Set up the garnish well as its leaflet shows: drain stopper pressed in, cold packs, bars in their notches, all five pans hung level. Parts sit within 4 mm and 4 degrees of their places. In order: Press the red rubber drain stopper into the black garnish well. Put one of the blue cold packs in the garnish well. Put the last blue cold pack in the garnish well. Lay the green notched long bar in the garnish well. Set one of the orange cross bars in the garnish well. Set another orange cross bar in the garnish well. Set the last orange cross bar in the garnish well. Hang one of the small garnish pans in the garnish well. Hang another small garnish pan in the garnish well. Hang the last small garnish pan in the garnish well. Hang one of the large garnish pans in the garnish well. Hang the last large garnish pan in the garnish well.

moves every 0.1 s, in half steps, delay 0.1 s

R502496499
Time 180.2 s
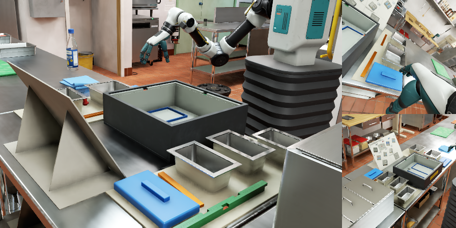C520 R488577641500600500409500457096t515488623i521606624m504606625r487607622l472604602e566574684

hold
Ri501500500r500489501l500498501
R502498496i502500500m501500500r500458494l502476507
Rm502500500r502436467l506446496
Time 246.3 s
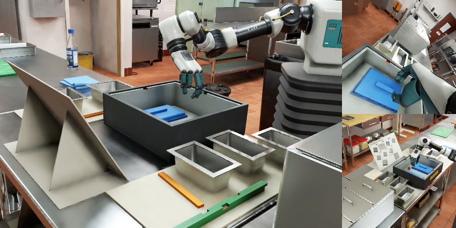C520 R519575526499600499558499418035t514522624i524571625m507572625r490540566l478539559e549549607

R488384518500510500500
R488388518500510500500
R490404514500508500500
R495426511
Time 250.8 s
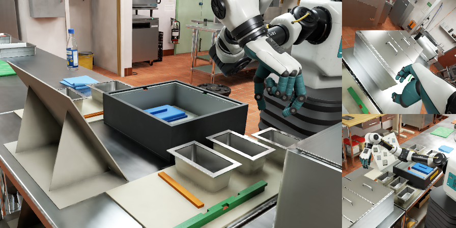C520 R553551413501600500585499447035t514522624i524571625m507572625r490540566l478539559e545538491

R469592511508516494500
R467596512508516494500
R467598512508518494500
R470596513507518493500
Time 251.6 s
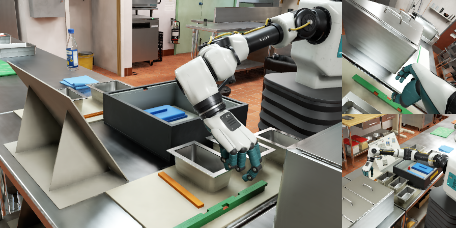C520 R539590416512599511570499429035t514522624i524571625m507572625r490540566l478539559e538541503

R479566509505512497500
R488546508503508498500
R494522506
hold
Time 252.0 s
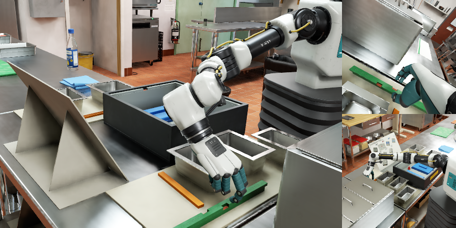C520 R535603418516598513565500424035t514522624i524571625m507572625r490540566l478539559e541548502

R502496503500500500500
hold
hold
hold
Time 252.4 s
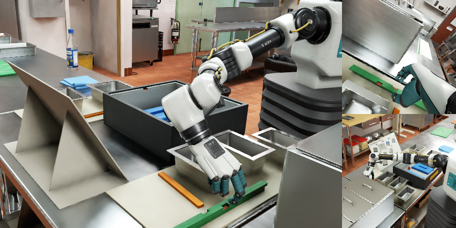C520 R535604418516598513565500424035t514522624i524571625m507572625r490540566l478539559e541549501

R505496504
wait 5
R501494504
hold
hold
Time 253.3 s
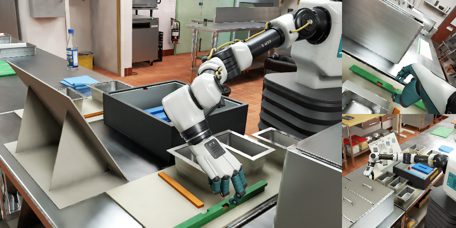C520 R535603418516598513565500424035t514522624i524571625m507572625r490540566l478539559e541549502

hold
R502516503
R498534501501502502500
R499544503
R501536502
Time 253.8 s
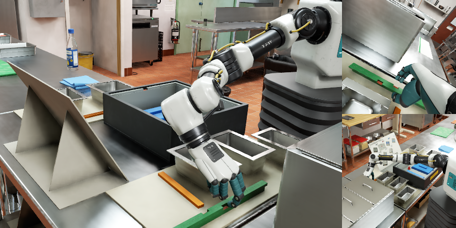C520 R534607418516598513564500423035t514522624i524571625m507572625r490540566l478539559e543551500

R502520503
R503504505
hold
hold
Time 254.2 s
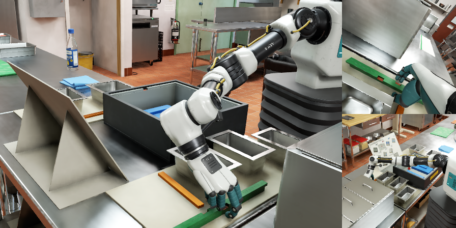C520 R534612417515598513564500423035t514522624i524571625m507572625r490540566l478539559e545553498

hold
Rt501511500i500489500m500488500
hold
Rt500511500i500489500m500488500
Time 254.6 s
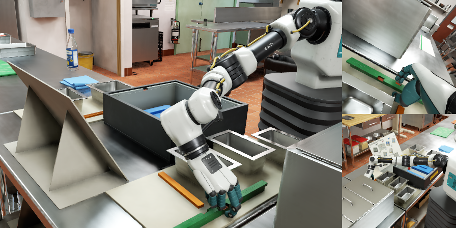C520 R534612418515598513564500423025t515527624i524566625m507566626r490540566l478539559e545553499

Rt500503500m500499499
Rt500505498i499497499m499496498
Rt502522491i497489496m499488494r500500498l500501498
Rt505536482i496482492m499481490r500500497l501500497
Rt505539479i496479491m499479489l501501497
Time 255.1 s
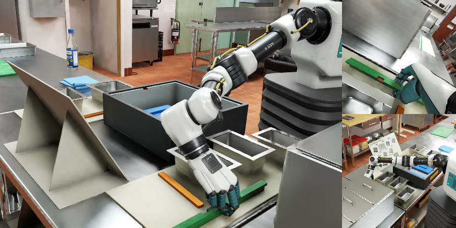C520 R534612417515598513564500423014t515532624i524561625m506561625r490540566l478539559e545553499

Rt505539479i497478491m498478489r500500497l501501497
Ri498478490r500500497
Rl500500498
Rt506536482i495481492m501480490r500500497l500500498
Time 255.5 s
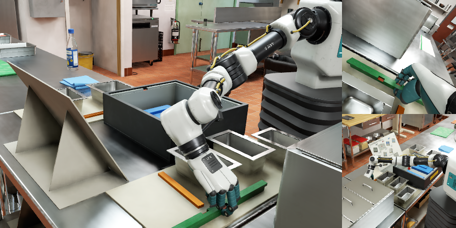C520 R534612418515598513564500423011t514534623i526560625m504560625r490540562l479540555e545553499

Rt505533485i491485494m502484492l500500498
R505494504t504527489i492488495m500488494r500501497l500501498
R505480504t503523491i495490496m495490495l500501498
R505462504t502520493i497492497m496491496r500501498
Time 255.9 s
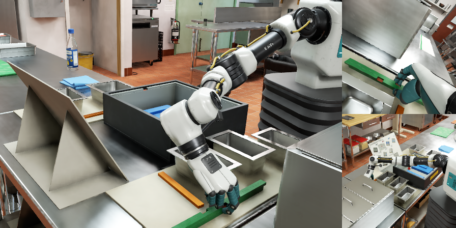C520 R534612417515598513564500423012t516532624i525559625m509559625r490540559l479540553e545553499

R502432503t503519493r500501498
R503410505t503522492i498489496m499489495l500501499
R502396506t503525490i498487495m500487494r499501499
R503390505t503529488i498486495m500486493r499502499
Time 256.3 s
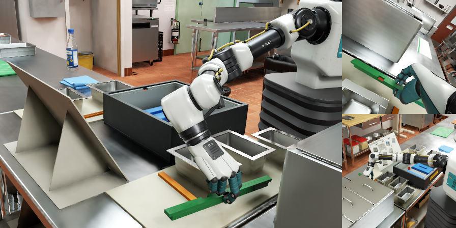C520 R534602417515598513564501423012t516533624i523560625m506560625r490541556l478541551e541548501

R502392503t503530487i498485494m499485493
R502398503t503531486i498484494m498484492
R503420505t504531487
R503442505t504530487
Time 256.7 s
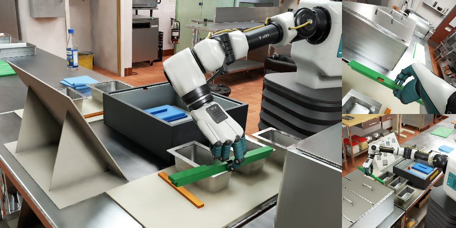C520 R534581417515598513564501423012t515533624i523560625m505559625r490543556l478542551e537537503

R503468505m501485493
Rt503528488i498485494m501486493
Rt503527489i498486495m501487494
Rt503526490i498487495
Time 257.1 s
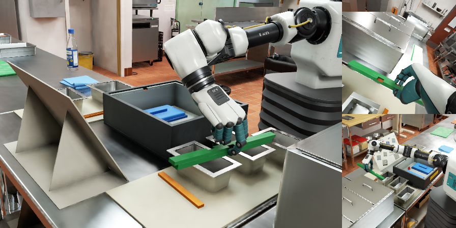C520 R534574417515598513564500423012t515532624i523559625m506559626r490543556l478542551e536535503

Rt503525490i498488495m500487494
Rt503524491i498489496
Rt503523491i499489496m499488494
Rt502522492i499490497
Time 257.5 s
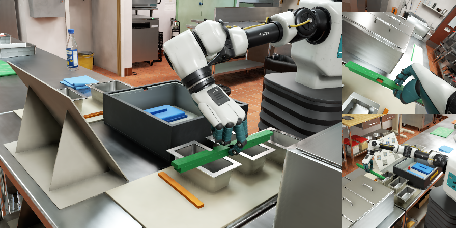C520 R534574417515598513564500423012t515532624i523558625m507560626r490543556l478542551e536535503

Ri499492497
Rt501522492i499495498m498486493
hold
hold
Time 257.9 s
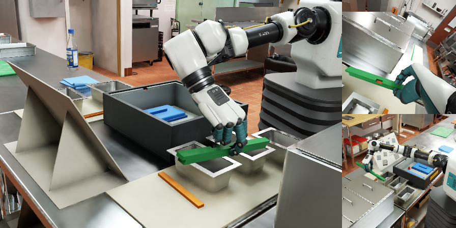C520 R534574417515598513564500423010t516533624i522556624m507561626r490543556l478542551e536535503

hold
R506496506
hold
Rt500520492i500495498
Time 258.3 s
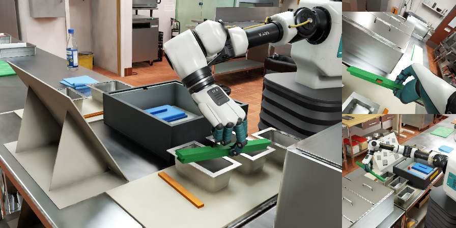C520 R534574417515598513564500423010t516534624i522556624m507561626r490543556l478542551e536535503

hold
hold
B501501498
Rt500522492m499484492 B503504493
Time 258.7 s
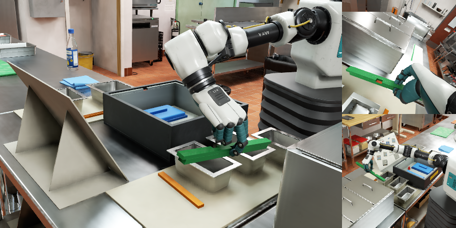C520 R534574417515598513564500423010t516534624i523556624m507561626r490543556l478542551e536535503

B506508484
B509512476
B512517467
Rt499520492i500496499 B515520460
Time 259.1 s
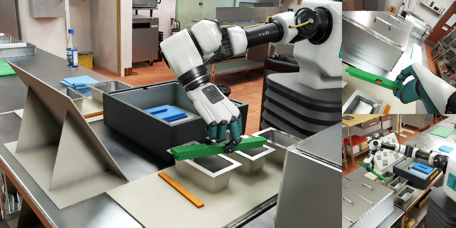C520 R531574422516598513561500420010t516533624i523556624m508561626r490543556l478542551e537534507

B518524452
Rt499519493i500497499m497485492 B521527445
Ri500498499 B523530439
Rt499518494m498485493 B525532434
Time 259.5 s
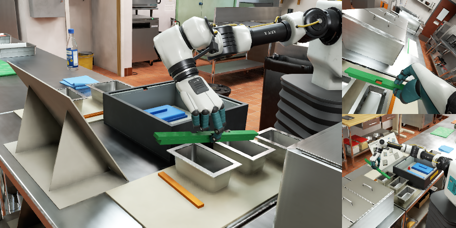C520 R525574436517598510549500413010t515533624i523556624m508561626r490543556l478542551e543534520

Rt499519493 B527535429
Rt500521492i500497499m499485492 B529537425
B531538421
B532539419
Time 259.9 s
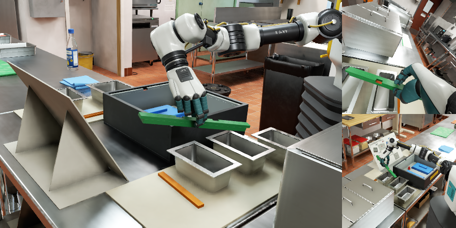C520 R519574458519598506529500404010t515533624i523556624m507561626r490543556l478542551e554535536

Rt500522492m499484492 B532540417
Ri500496499 B532540418
Rt499523491m499483491 B533540417
Rt499522491 B532539419
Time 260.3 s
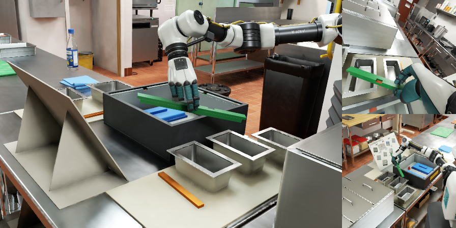C520 R519574485520598501505500400010t516534624i523556624m507561626r490543556l478542551e571535552

Rt499521492i500497499m499484492 B531538421
Rt499520493 B529537424
B528535428
Rt499519493i500498499 B526533434
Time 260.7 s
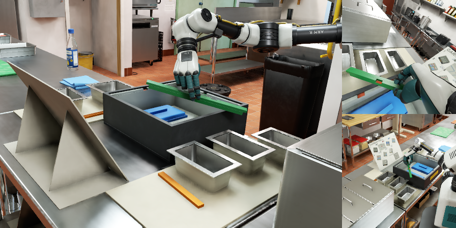C520 R524574510520598496481500402010t515534624i523556624m507561626r490543556l478542551e591535563

Rt498518493i500499499m498485492 B523530439
Rt498518494 B521527445
B519524450
Rt499520493i500498500m498484492 B516521457
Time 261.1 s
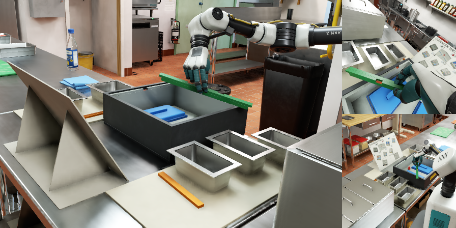C520 R532574528519598493463500407010t515533624i523556624m507561626r490543556l478542551e608535567

Rt499522491m498483491 B512517466
Ri500497499 B510514473
Ri500498499 B507509482
Rt499520492 B503505490
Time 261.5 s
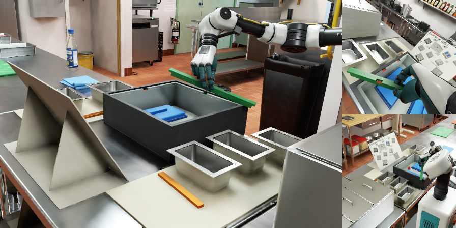C520 R539574538518598491453500412010t515534624i523556625m507561626r490543556l478542551e619535569

hold
hold
Rt499521492
hold
